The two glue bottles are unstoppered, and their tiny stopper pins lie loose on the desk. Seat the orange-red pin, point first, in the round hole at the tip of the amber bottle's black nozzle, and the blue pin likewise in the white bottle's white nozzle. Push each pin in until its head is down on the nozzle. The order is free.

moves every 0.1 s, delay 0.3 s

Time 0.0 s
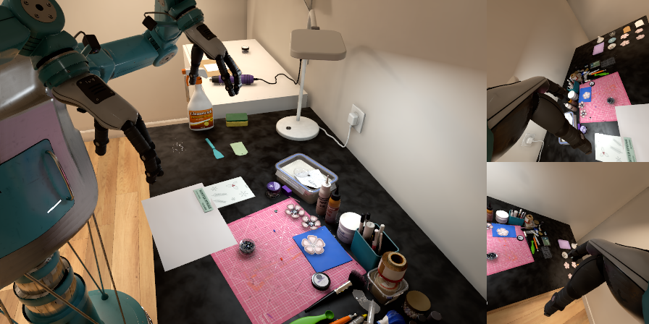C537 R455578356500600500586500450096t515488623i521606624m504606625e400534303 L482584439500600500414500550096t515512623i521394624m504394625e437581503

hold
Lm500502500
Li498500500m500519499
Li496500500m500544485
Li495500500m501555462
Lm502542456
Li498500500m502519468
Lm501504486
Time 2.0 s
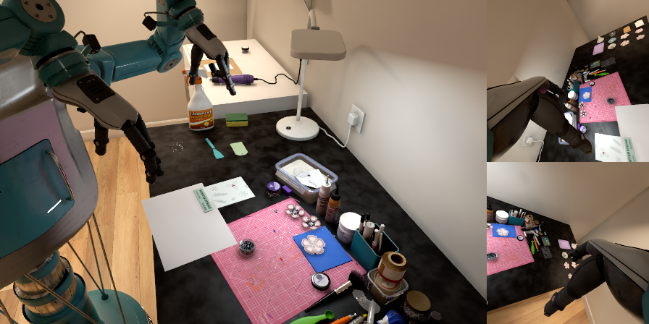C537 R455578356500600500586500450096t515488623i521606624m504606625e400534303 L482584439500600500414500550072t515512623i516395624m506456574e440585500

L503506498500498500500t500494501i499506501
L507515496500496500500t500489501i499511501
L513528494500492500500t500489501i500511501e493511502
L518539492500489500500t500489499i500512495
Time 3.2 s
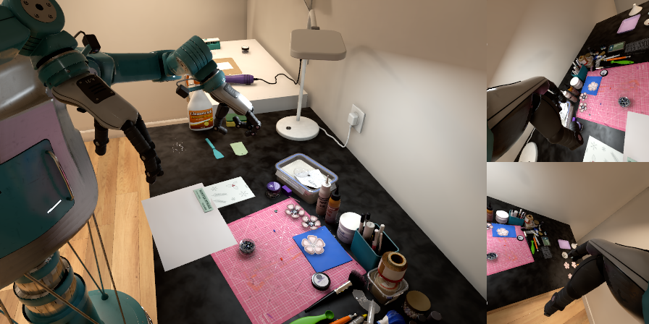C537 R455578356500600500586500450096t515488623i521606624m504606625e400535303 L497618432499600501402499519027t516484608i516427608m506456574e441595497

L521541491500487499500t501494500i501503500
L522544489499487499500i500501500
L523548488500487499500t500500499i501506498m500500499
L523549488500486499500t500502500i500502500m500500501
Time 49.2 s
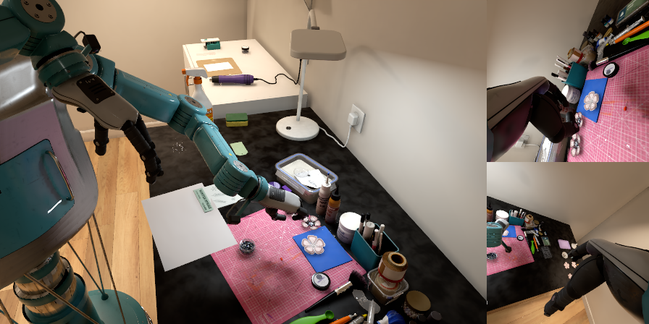C537 R455578356500600500586500450096t515488623i521606624m504606625e400535303 L531664404524593527403521515005t518468606i518438608m506457574e460616460

L494520489489487507500
L495522491489488506500
L497523493491489505500
L498523496492491504500
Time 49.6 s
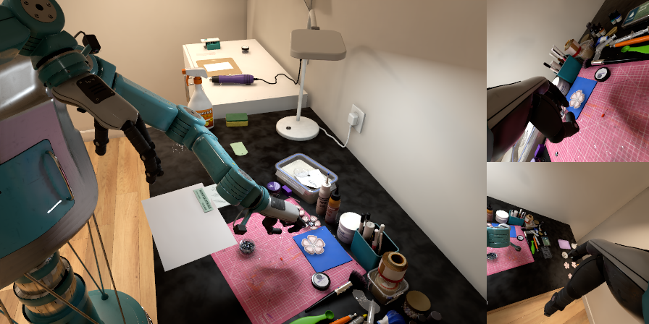C537 R455578356500600500586500450096t515488623i521606624m504606625e400535303 L528671398510599514401511493005t518468606i518438608m506457574e460620453

L499520498494494503500
L500515500496496502500
L501507500
L500502500
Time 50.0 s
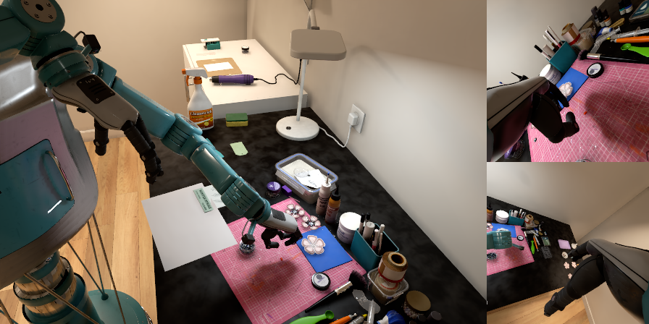C537 R455578356500600500586500450096t515488623i521606624m504606625e400535303 L526681395501600502403502478005t518468606i518438608m506457574e458625448

hold
hold
hold
hold
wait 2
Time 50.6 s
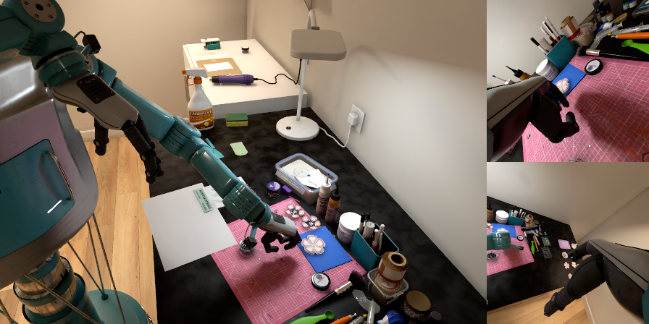C537 R455578356500600500586500450096t515488623i521606624m504606625e400535303 L526684395500600500403500475005t518468606i518438608m506457574e457626447

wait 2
L500501499
L501503498
L501504496
L501504496
L501504496
L501504497
L500504497
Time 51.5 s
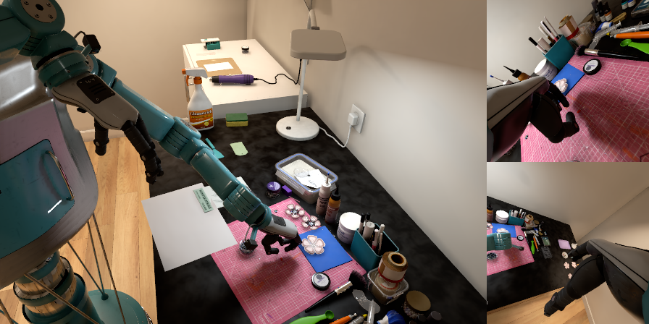C537 R455578356500600500586500450096t515488623i521606624m504606625e400535303 L526685394500600500403500475005t518468606i518438608m506457574e457626446

L500505497
L500506498
L501506499
L500505499e502498498
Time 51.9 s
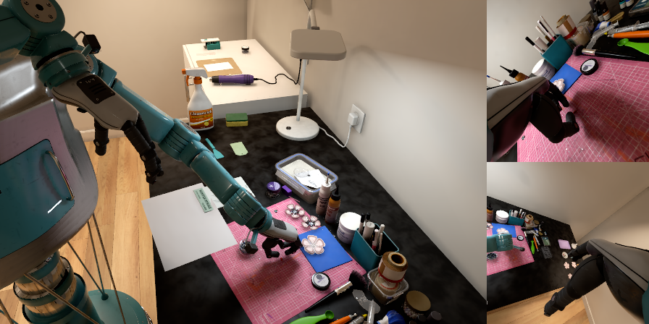C537 R455578356500600500586500450096t515488623i521606624m504606625e400535303 L526686393500600500403500475005t518468606i518438608m506457574e457626444

L500505500
L500504500500499500500
L500503500
L500501500
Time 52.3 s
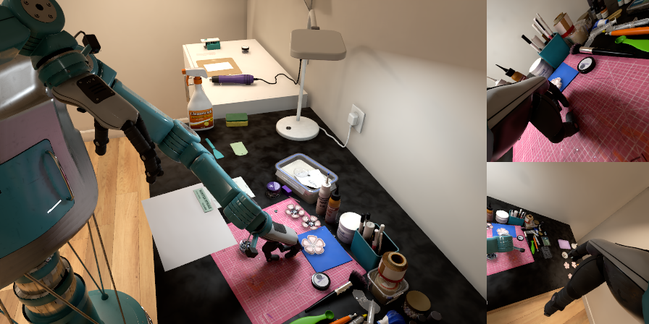C537 R455578356500600500586500450096t515488623i521606624m504606625e400535303 L526689392500600500403500475005t518468606i518438608m506457574e457626442

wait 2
Lt500495500i500505500
hold
Li501505500
Li501505500
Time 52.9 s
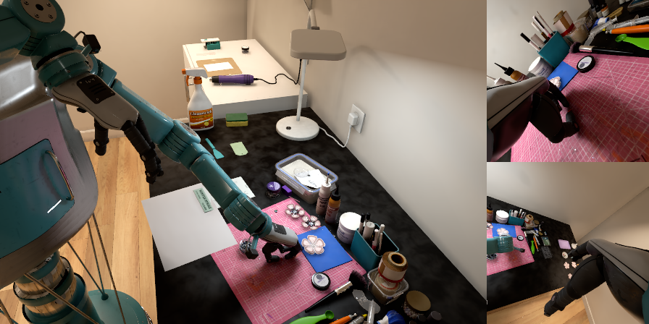C537 R455578356500600500586500450096t515488623i521606624m504606625e400534303 L526690392500600500403500475005t518468606i518438608m506457574e457626442

Li501505500
Lt500499500i500505500
Lt500498500
Lt500502500i500501500
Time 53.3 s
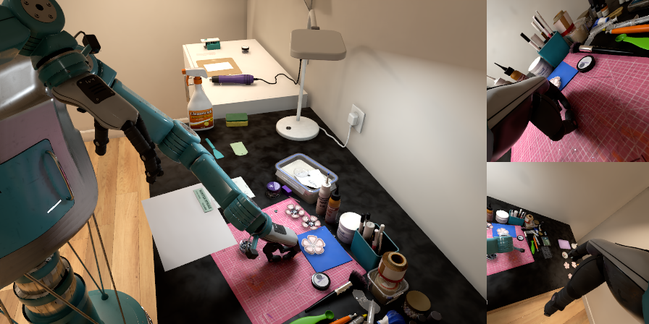C537 R455578356500600500586500450096t515488623i521606624m504606625e400534303 L526690392500600500403500475000t518463606i519445608m506457574e457626442

L500501500t500499499i500502498m500500499
Lm500500497
Lt500498499i500503498
Lm500500497
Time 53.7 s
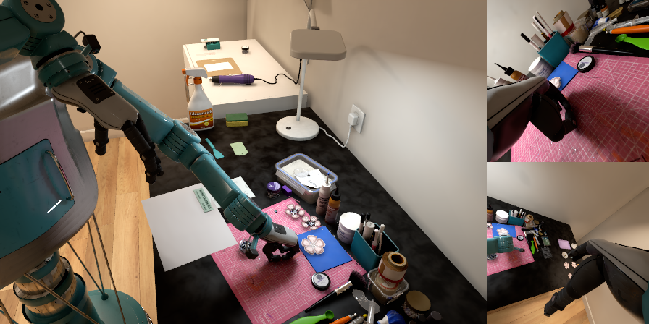C537 R455578356500600500586500450096t515488623i521606624m504606625e400534303 L526690392500600500403500475000t517463606i519448608m507457574e457626442

Lm500500497
L500499500500501500500
L500494500501503500500
L500488500502507500500
L501485501504511500500
